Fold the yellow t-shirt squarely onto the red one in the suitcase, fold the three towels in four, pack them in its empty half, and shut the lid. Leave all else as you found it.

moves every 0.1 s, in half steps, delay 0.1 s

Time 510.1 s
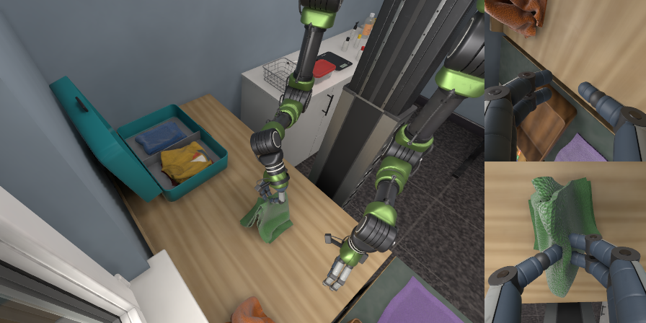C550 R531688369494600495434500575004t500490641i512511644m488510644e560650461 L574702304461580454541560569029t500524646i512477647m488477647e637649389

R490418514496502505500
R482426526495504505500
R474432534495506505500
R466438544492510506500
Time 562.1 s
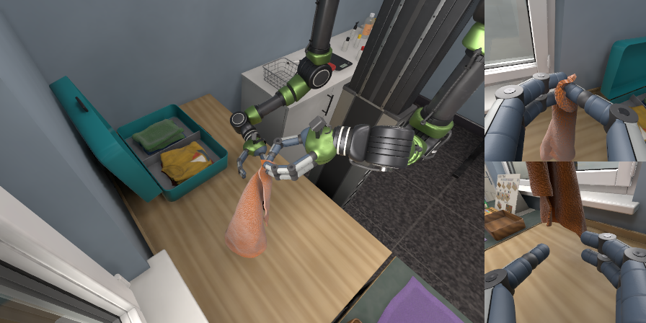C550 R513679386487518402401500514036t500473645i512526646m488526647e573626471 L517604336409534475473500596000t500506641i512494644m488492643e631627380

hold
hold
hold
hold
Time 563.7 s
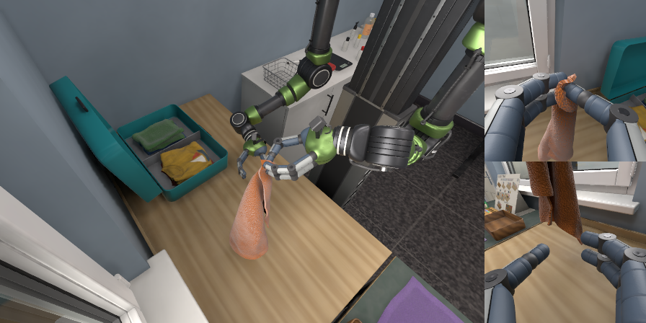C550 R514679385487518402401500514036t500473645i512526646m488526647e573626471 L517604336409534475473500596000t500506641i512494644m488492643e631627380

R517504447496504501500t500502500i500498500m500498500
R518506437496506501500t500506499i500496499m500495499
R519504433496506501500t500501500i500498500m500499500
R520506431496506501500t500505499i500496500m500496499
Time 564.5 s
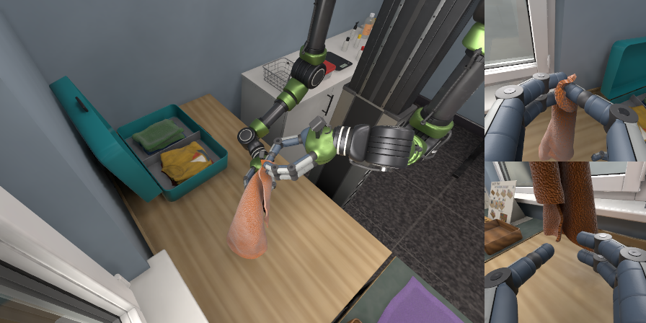C550 R519681364480512403402500520024t500479645i512521646m488520647e566627470 L517604336409534475473500596000t500506641i512494644m488492643e631627380

R515504454
R510502474
R506500487
hold
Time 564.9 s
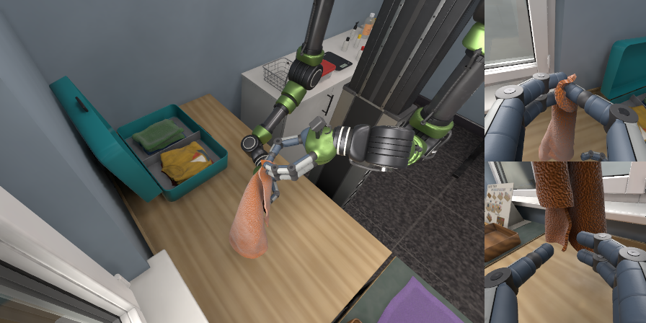C550 R520682358479511403402501522026t500478645i512522647m488521647e564627468 L517604336409534475473500596000t500506641i512494644m488492643e632627380

hold
hold
hold
hold
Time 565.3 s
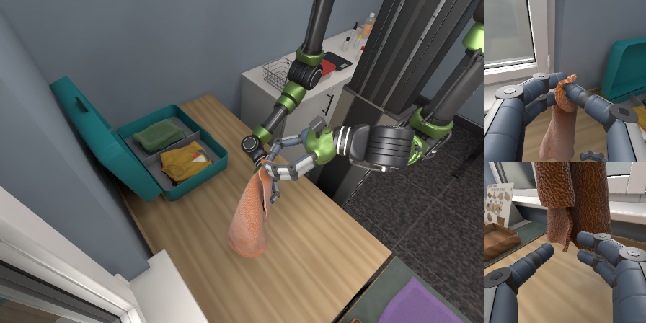C550 R521682358479511403402501521026t500478645i512522647m488521647e564627468 L517604336409534475473500596000t500506641i512494644m488492643e632627380

hold
hold
hold
hold
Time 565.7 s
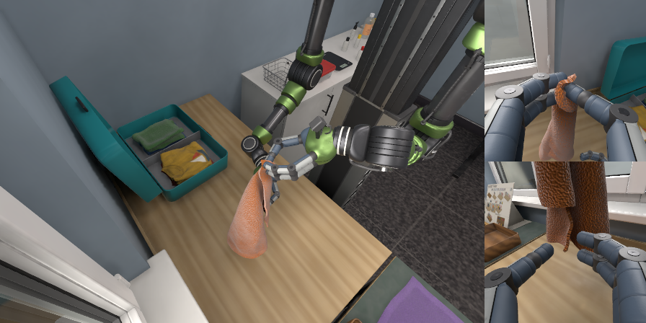C550 R521682358479511403402501521026t500478645i512522647m488521647e564627468 L517604336409534475473500596000t500506641i512494644m488492643e631627380

hold
hold
hold
hold
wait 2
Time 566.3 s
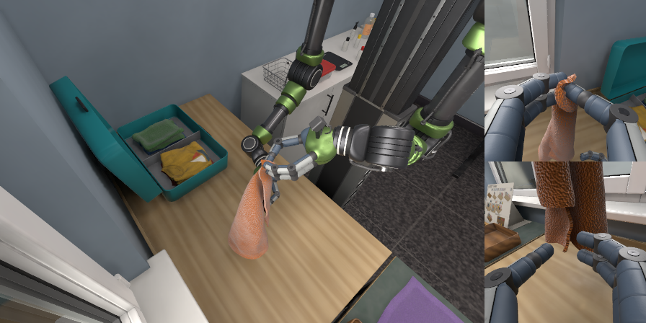C550 R521682358479511403402501521026t500478645i512522647m488521647e564627468 L517604336409534475473500596000t500506641i512494644m488492643e631627380

hold
hold
hold
hold
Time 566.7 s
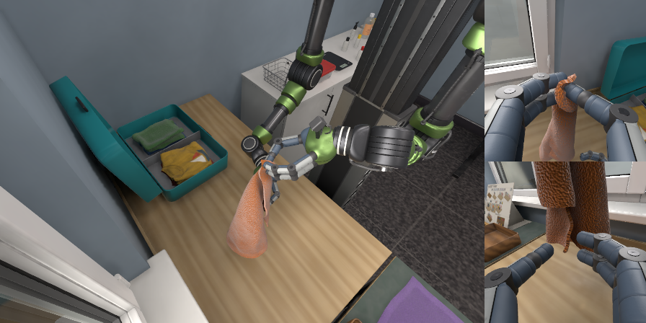C550 R521682358479511403402501521026t500478645i512522647m488521647e564627468 L517604336409534475473500596000t500506641i512494644m488492643e631627380

hold
hold
R499500496
R498500487499498502500t500501500i500499500m500499500
R496500476499496502500
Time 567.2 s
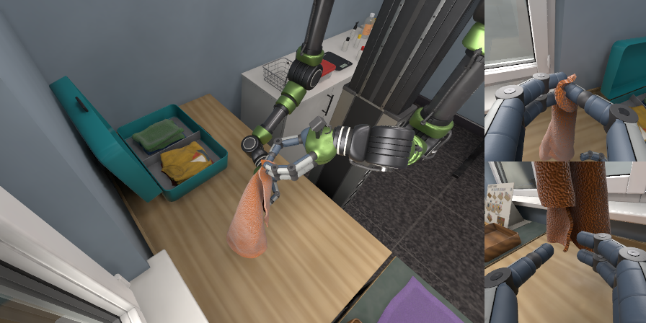C550 R520682358479511403402501521026t500478645i512522647m488521647e563627468 L517604336409534475473500596000t500506641i512494644m488492643e631627380

R494502469
R492504464500494500500i500499500
R492504462500494500500i500498500m500499500
R491504460500492500500t500501500
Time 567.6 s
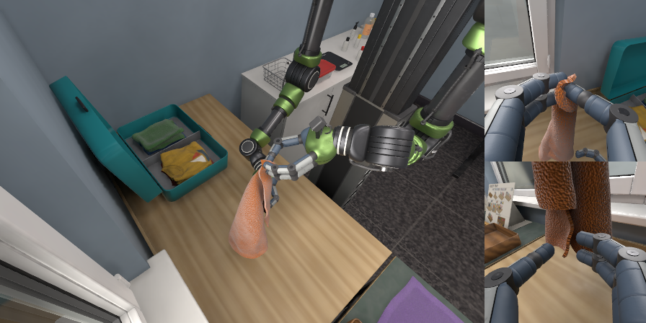C550 R519682353481510402402500519025t500479645i512520647m488520647e559627463 L517604336409534475473500596000t500506641i512494644m488492643e631627380

R492504462
R493502467500494500500
R495502474
hold
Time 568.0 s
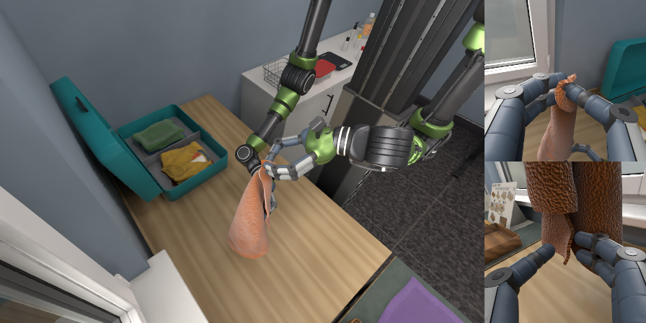C550 R518683347484510402401500516023t500480645i512519647m488519647e554626457 L517604336409534475473500596000t500506641i512494644m488492643e632627380

hold
hold
hold
hold
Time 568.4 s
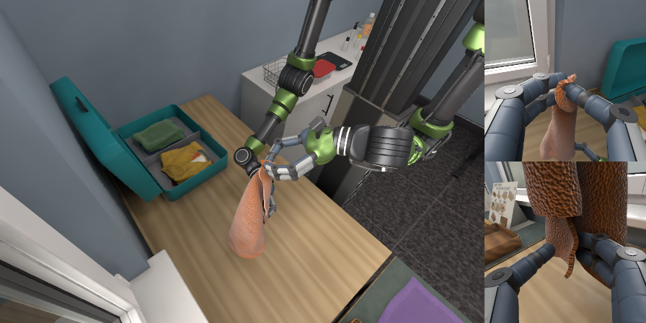C550 R518683345485510402401500515023t500480645i512519647m488519647e553626456 L517604336409534475473500596000t500506641i512494644m488492643e632627380

hold
hold
hold
hold
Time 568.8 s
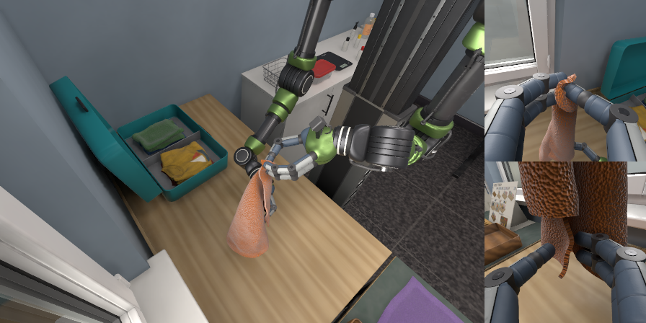C550 R518683345485510402401500515023t500480645i512519647m488519647e553626456 L517604336409534475473500596000t500506641i512494644m488492643e632627380

hold
hold
hold
hold
